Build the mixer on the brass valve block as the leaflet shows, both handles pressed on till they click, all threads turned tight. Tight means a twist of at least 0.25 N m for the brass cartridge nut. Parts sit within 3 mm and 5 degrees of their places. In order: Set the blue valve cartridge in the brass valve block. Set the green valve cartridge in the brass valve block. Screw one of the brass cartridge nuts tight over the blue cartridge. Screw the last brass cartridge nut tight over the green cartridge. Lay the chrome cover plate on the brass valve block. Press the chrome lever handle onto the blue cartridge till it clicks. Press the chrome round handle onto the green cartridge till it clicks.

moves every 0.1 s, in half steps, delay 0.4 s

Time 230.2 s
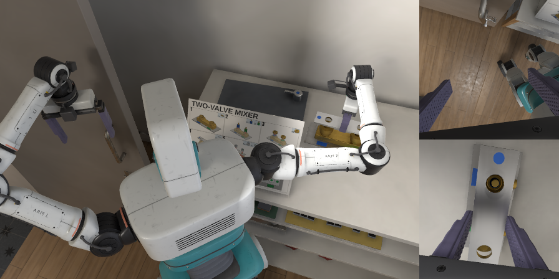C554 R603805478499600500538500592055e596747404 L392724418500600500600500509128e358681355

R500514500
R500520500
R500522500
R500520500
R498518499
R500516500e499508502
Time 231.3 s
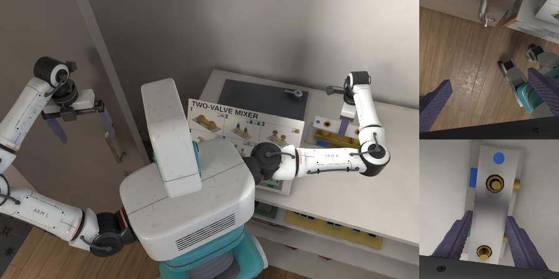C554 R603812478500600500539500592055e596748403 L392724418500600500600500509128e358681355

hold
hold
hold
R500500500500500500521
hold
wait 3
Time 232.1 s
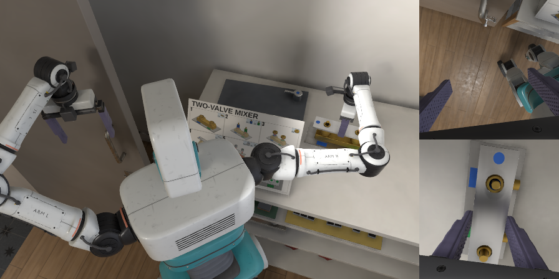C554 R603813478500600500539500592055e596748403 L392724418500600500600500509128e358681355

hold
R500492500
R500474500
R494460509500502500482
R480456528501506502500
R468462554501512504500
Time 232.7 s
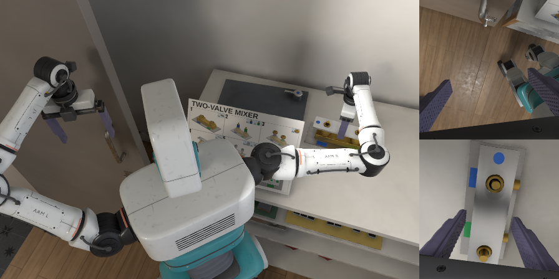C554 R603813478500600500539500592076e596748403 L392724418500600500600500509128e358681355

R452478581502520507500e490490570
R441494598506528510500e485490581
R438504604508530510500
R438510604508530510500
R438510606508530508500
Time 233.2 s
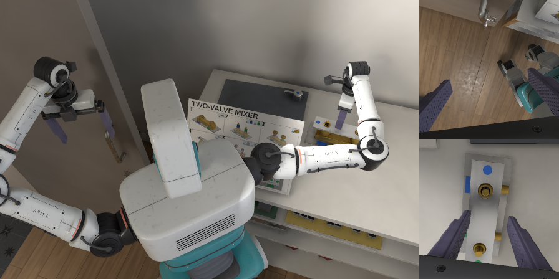C554 R599803485498600501544500590058e596746410 L392724417500600500600500509128e358681355

R438512606508530508500
R440516602510530509500
R447520594511526507500
R457526578507518504500
R469532554504510501500
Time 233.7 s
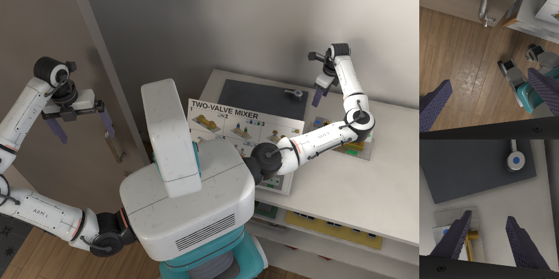C554 R584804510491599507564500577058e590741432 L392724417500600501600500509128e358681355

R484534529
R496528509
R502516501502500501500
hold
R500500500
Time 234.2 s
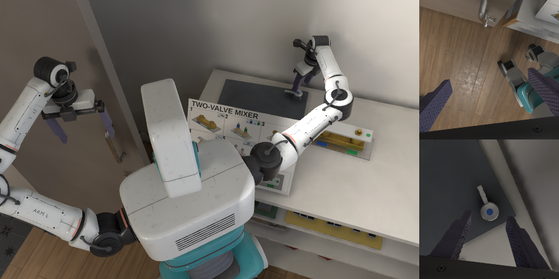C554 R569810535488598516580501560058e579738450 L392724418500600500600500509128e358681354

hold
R500504500
R500516500
R498530501
R498540501500498500500
R500542500
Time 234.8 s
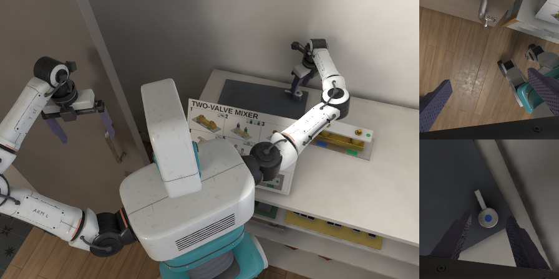C554 R568814536488598517580500560058e578739451 L392724418500600500600500509128e358681355

R500538500
R500528500500500500460e497498505
R500516500500500500460
R499506502502500501460
hold
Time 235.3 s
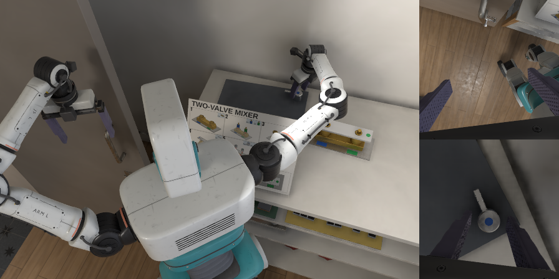C554 R568822537488598516580500560058e577741452 L392724418500600500600500509128e358681355

R502500499500500500460
R501500498500500500490
R500500500500500500490
R500500500500500500490
hold
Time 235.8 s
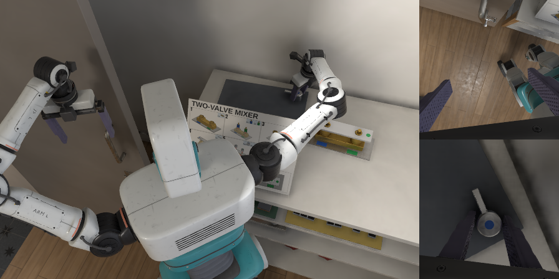C554 R568826537487598517580500560037e576741453 L392724417500600500600500509128e358681355

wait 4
R500474500
R501446498500492500500
R504418486500468500500
R508404469500442500500
R520412439498422499500
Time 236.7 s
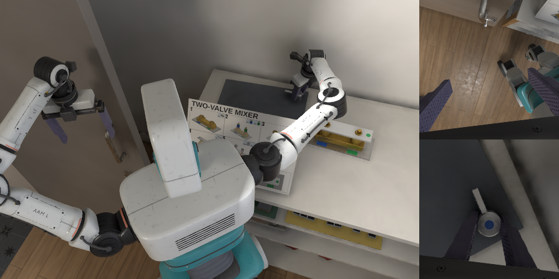C554 R568826537487598517580500560037e576741452 L392724418500600500600500509128e358681355

R532434409498408499500
R543460389500400500500
R548478378499396502500
R549490376498396501500
R548496380498402499500
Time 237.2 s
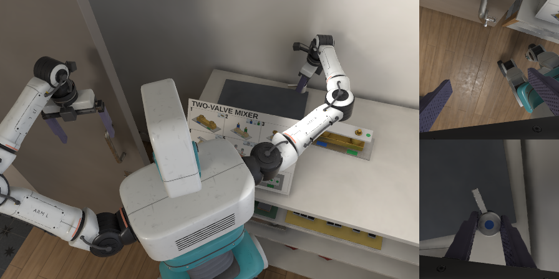C554 R570806529482598511550499586037e581738447 L392724418500600500600500509128e358681355

R542500393498426499500e523524436
R535504414498452499500
R523512444498476501500
R512516468498492499500
R504512486498498499500
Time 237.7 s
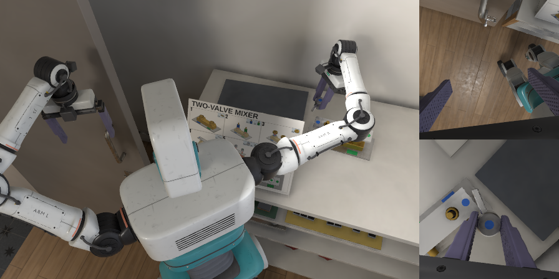C554 R582800501480598494467499594037e591741428 L392724418500600500600500509128e358681355

hold
R500500500
hold
hold
R500502500
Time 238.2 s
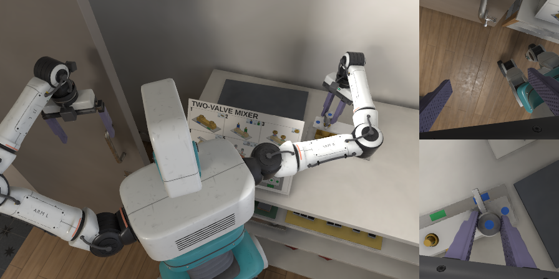C554 R589802484483598487439500580037e594745418 L392724418500600500600500509128e358681355

R500504500
R500508500
R500512500
R500518500
R500522500
R500524500
R500524500
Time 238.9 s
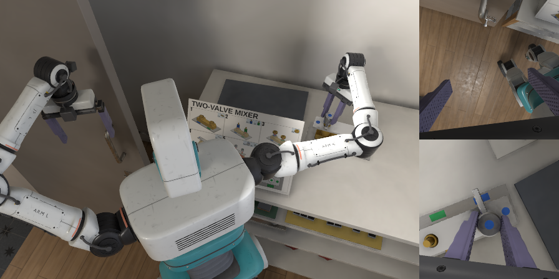C554 R589803484483598487439500580037e594745418 L392724418500600500600500509128e358681355

R500530500
R501536498
R502538499
hold
R502538501
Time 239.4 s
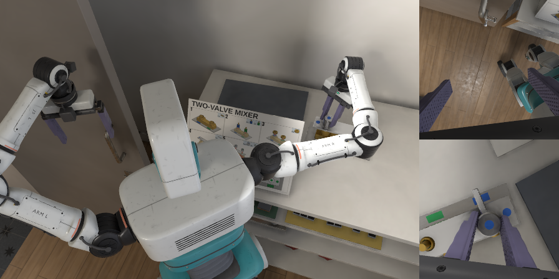C554 R588807484483598488439500580037e594745418 L391724417500600501600500509128e358681355

hold
hold
hold
R502518501
R502508501
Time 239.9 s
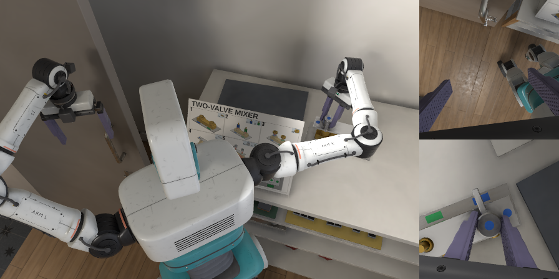C554 R588808484483598487439500579038e594744418 L391724417500600501600500509128e358681355

R502502501
R500498500
R500496500
hold
hold
R500498500
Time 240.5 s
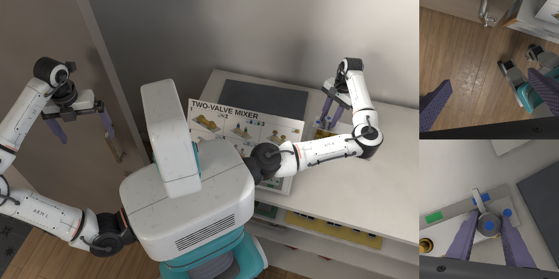C554 R588808484483598487439500580037e594745418 L391724417500600500600500509128e358681355

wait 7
R500500500500500500521
hold
hold
hold
hold
hold
hold
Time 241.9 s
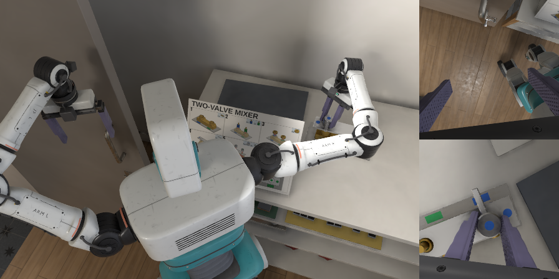C554 R588808484483598487439500580037e594744417 L392724418500600500600500509128e358681355

R500484500
R500458500
R486444505
R466444512501500498500
R436458523503500497500
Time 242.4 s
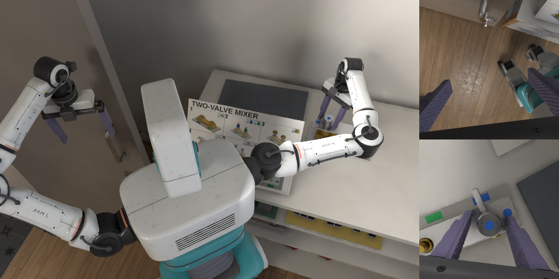C554 R588808484483598487439500580058e594744417 L392724418500600500600500509128e358681355

R407482534503500495500
R391502540504500493500
R386516543506500493500
R384522542508500494500
R384524542506500493500
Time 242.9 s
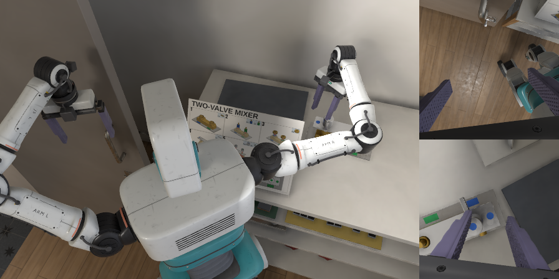C554 R578795487485598489440500580058e594743420 L392724417500600500600500509128e358681355

R384526542506500493500
R384524542508500494500
R386524541508500494500e445484577
R388526541506500493500e434480578
R399530538505500495500e437488568
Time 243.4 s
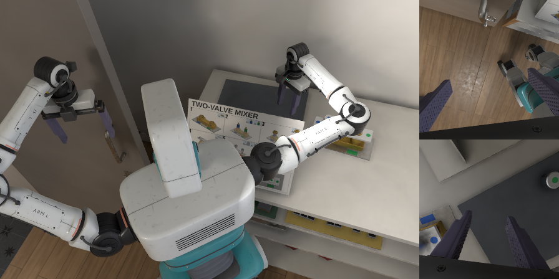C554 R550799498492599494439500580058e588739435 L392724417500600500600500509128e358681355

R415534532505500497500
R443538520
R475538510
R493526502
hold
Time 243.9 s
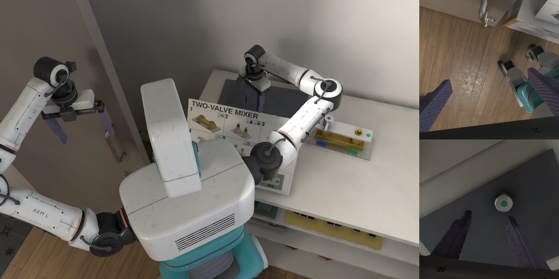C554 R517808510500600499439501580058e572735456 L391724418500600500600500509128e358681354

R500502500
hold
hold
hold
R500512500
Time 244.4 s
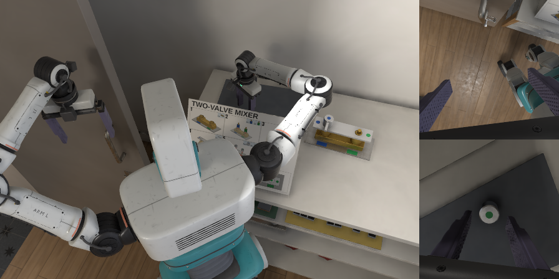C554 R511814512500600500439500580058e566737461 L392724417500600500600500509128e358681355

R500526500501500498500
R500538500
R500542500
R500540500
R500534500500500500460
R500520500500500500460
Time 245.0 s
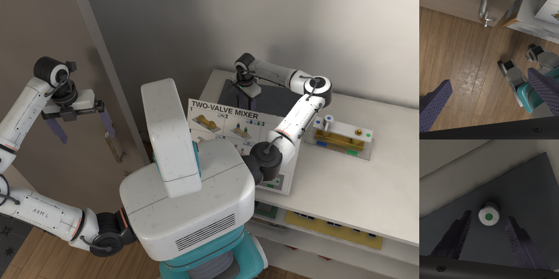C554 R511818512500600500439500580058e566738462 L392724417500600500600500509128e358681355

R500510500500500500460
hold
hold
R500500500500500500463
hold
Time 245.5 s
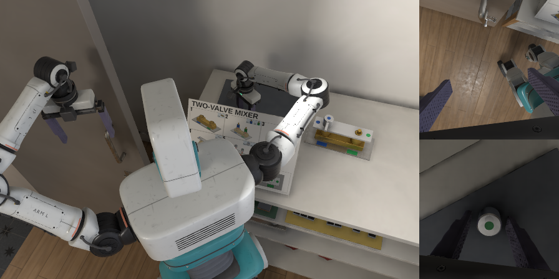C554 R511827512501600500439501580058e564741463 L392724418500600500600500509128e358681355

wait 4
R500476500
R502448501
R509420498
R521406491
R546410481
R573426472
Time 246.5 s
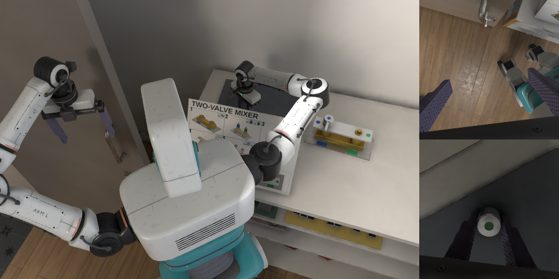C554 R511825512501600500439501580037e565740463 L392724418500600500600500509128e358681355

R596450463
R610470458
R614482457
R614486457
R616490458
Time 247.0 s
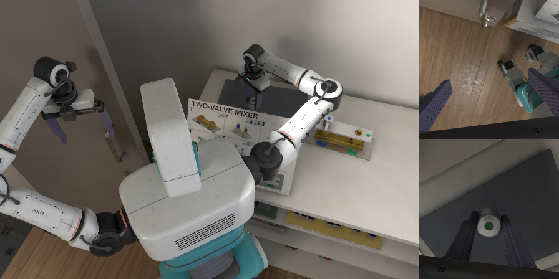C554 R519805509500600501439500580037e574736455 L391724418500600500600500509128e358681355

R616490458e534524418
R616490458e529528421
R614490457e520530431
R615490455e516522432
R615490455e513502435
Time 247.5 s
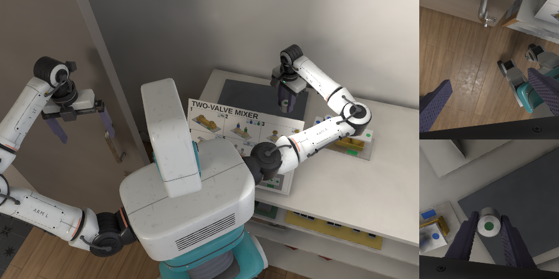C554 R552797497500600500439500580037e590740432 L392724418500600500600500509128e358681355

R616490458e512476439
R616490458e509466449
R611494461
R603502463
R584520470
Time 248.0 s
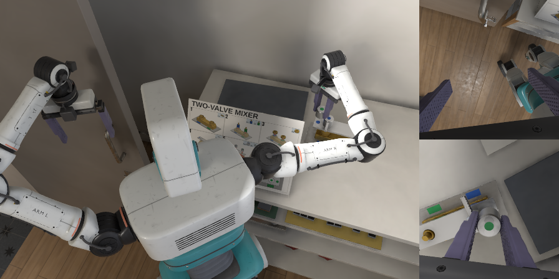C554 R584795484500600500439500580037e595745412 L392724418500600500600500509128e358681354

R561534479
R532540490
R509536496
R500522500
hold
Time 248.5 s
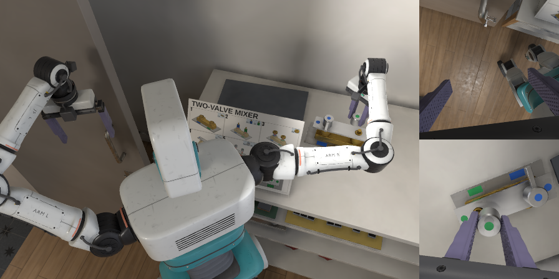C554 R611794475500600500440500580037e596741402 L392724418500600500600500509128e358681355

R498500499
hold
hold
R499502502
R499504502502500501500e500508500
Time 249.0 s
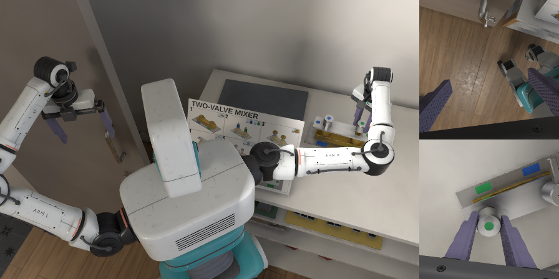C554 R617803472501600500439501580037e597741400 L392724418500600500600500509128e358681355

R499508502e500510500
R500512500
R500518500
R500522500
R499526502
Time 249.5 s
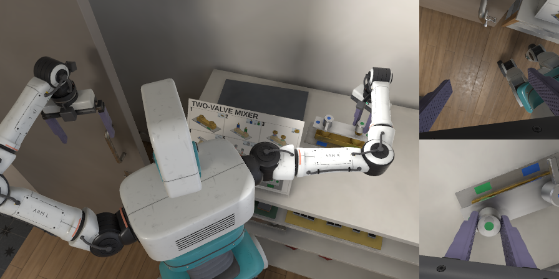C554 R617803473500600500439500580037e596742400 L392724418500600500600500509128e358681355

R499522502
R500528500
R500534500
R499536502
R499538502
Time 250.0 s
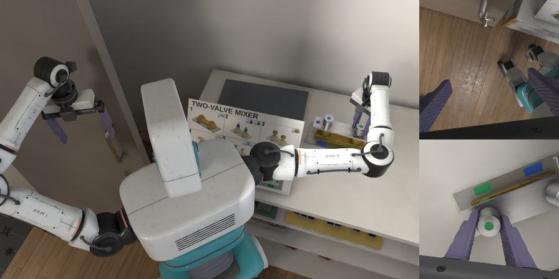C554 R617808473501600500440500580037e596742400 L392724417500600501600500509128e358681355

hold
hold
hold
R499518502
R499508502
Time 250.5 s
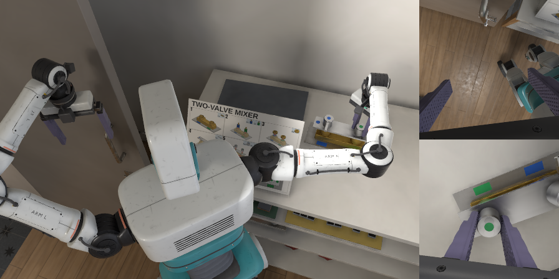C554 R617809472502600501440500580037e596742400 L391724417500600501600499509128e358681355

R499500502
R499496502
R498494501
hold
hold
